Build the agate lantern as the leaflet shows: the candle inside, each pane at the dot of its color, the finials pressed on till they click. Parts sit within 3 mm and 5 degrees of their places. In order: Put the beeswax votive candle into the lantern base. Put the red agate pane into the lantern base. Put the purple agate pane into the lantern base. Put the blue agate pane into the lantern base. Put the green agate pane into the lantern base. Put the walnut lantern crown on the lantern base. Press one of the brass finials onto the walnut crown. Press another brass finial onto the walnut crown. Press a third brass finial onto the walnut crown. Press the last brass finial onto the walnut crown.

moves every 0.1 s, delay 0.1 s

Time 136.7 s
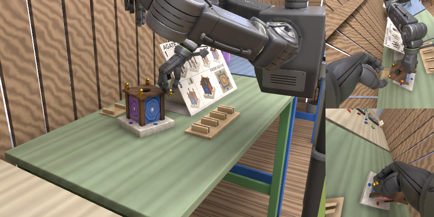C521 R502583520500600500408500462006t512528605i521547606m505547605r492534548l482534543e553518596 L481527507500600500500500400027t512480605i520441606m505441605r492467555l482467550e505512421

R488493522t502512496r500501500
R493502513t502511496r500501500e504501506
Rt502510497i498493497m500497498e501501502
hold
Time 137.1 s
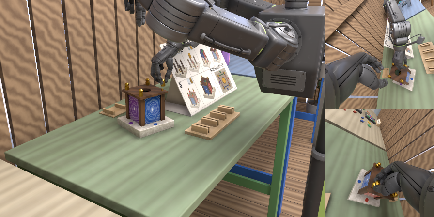C521 R497579528501600500408501462006t512528604i521547606m505547605r492536547l482535543e557516600 L481527507500600500500500400027t512480605i520441606m505441605r492467555l482467550e505512421

Rm500497499
R502499501t503510497
hold
hold
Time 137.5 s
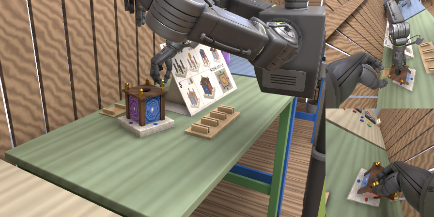C521 R497579529500600501407501462006t512528604i521547606m505547605r491536547l482535543e557516600 L481527507500600500500500400027t512480605i520441606m505441605r492467555l482467550e505512421

hold
hold
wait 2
R502502501496500503500
R502504502493500505500
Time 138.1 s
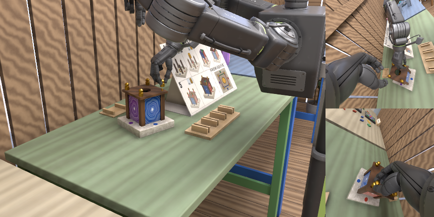C521 R497579529500600501407501462006t512528604i521547606m505547605r491536547l482535543e557516600 L481527507500600500500500400027t512480605i520441606m505441605r492467555l482467550e505512421

R502506503494500505500
R502505502
R501504501
R501504500
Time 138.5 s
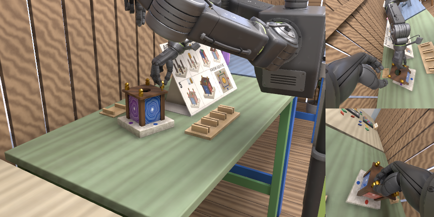C521 R497581529495600494408494462006t512528604i521547606m505547605r491536547l482535543e559520603 L481527507500600500500500400027t512480605i520441606m505441605r492467555l482467550e505512421

hold
hold
R502500500
hold
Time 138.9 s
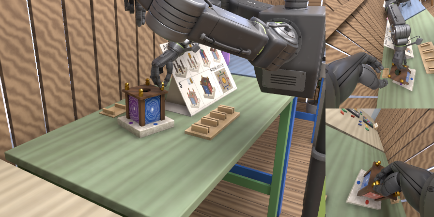C521 R496582529495600495408494462006t512528604i521547606m505547605r491536547l482535543e558521603 L481527507500600500500500400027t512480605i520441606m505441605r492467555l482467550e505512421

hold
R501501500t502512496m500496498
R501504501t503515495i498491497m500494497
R502506501t503516494
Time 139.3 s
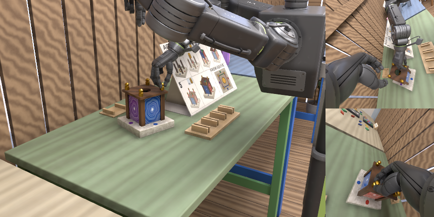C521 R496582529495600495408494462006t512528604i521547606m505547605r491536547l482535543e558521603 L481527507500600500500500400027t512480605i520441606m505441605r492467555l482467550e505512421

R502506500t503516495
R502506500t503517494i497490496m499493497
R501507500t503518493i497489495m499492496
R501507500t503520492i496488495m499491496
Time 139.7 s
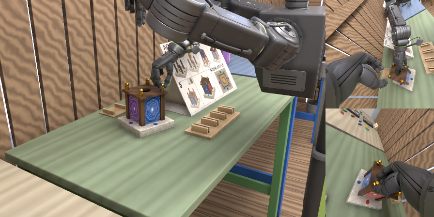C521 R497583529495600494408493462005t512529604i521546606m505547605r491536547l482535543e558522603 L481527507500600500500500400027t512480605i520441606m505441605r492467555l482467550e505512421

Rt504521491
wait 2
R501505500t502511497i499494498m500495498
R501503501t500500501i501500500m501500500
R501501501t500499500i500501500m500501500
R501500500t500499500i499502500m500502500
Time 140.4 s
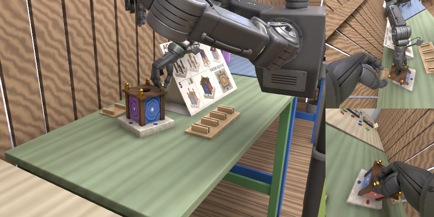C521 R497584529495600494408493462006t511528604i521546606m505547604r491536547l482535543e558522603 L481527507500600500500500400027t512480605i520441606m505441605r492467555l482467550e505512421

R501498500t500499499i499502499m500503500
R501495500t501498499i500503499m500504500
R502487501t501492500i501512500m500509501r500500502l500499503e502490499
R503478502t502485500i500516500m500514501r500499503e505484500
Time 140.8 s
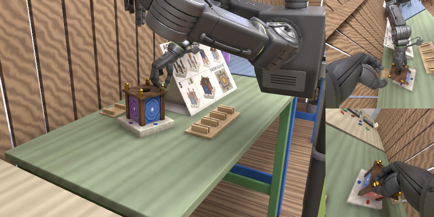C521 R496583529495600494408494462012t511525604i520549605m505550604r491536547l482535543e558522603 L481527507500600500500500400027t512480605i520441606m505441605r492467555l482467550e505512421

R507469510t501482500i499518500m500517500r500498506l501498505e513479506
R512464520t501482500i499517500m500518500l500500503
R519465534t500490500r500500503l500500502
R525469545m500507500r500500502l500500501
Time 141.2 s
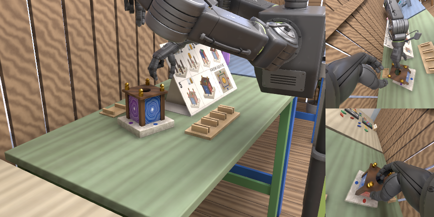C521 R498574532495600495408494462049t513507604i520569606m505568605r492534552l482533547e562515605 L481527507500600500500500400027t512480605i520441606m505441605r492467555l482467550e505512421

R528474552r500500502l500500501e551493534
R528477552e552497531
R525481545l500500501e547500525
R520485536r500500501e538502518
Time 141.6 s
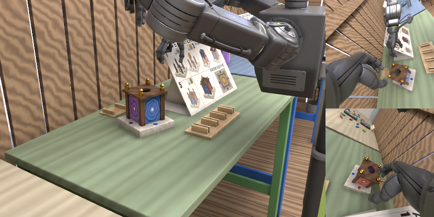C521 R506564548495600494408493462060t513503604i520575606m505575605r492534555l481534548e579512617 L481527507500600500500500400027t512480605i520441606m505441605r492467555l482467550e505512421

R513491523l501499501
Rl501499501
hold
R501499500
